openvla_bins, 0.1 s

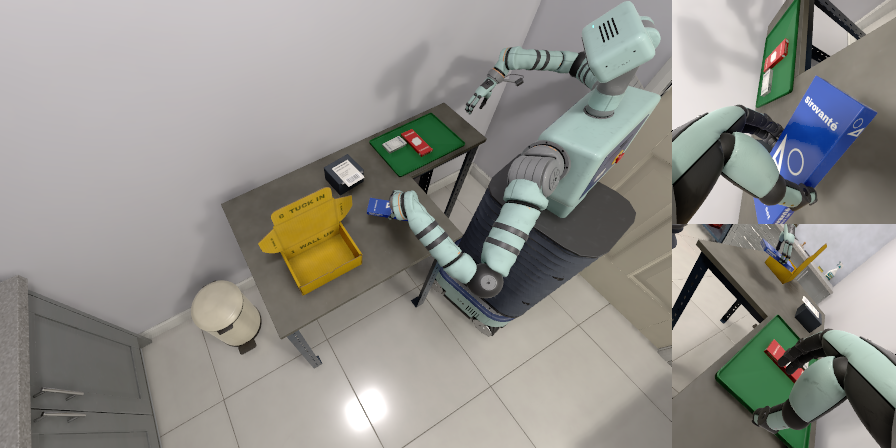R 562 -463 1314, -5 59 81, -86 38 -33, 52, tips 12 7 104, 18 71 106, 4 71 105. L 192 -52 1120, -23 44 87, -23 84 -49, 56, tips 12 -5 104, 18 -72 105, 3 -73 105. Base. Camera 1852, -7 -52 -85

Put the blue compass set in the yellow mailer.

128 128 128 128 128 128 166 128 128 128 128 128 128 128 128 128 113 144 119 127 122 117 129 128 128 128 128 128 128 128 128 128 128 128 128
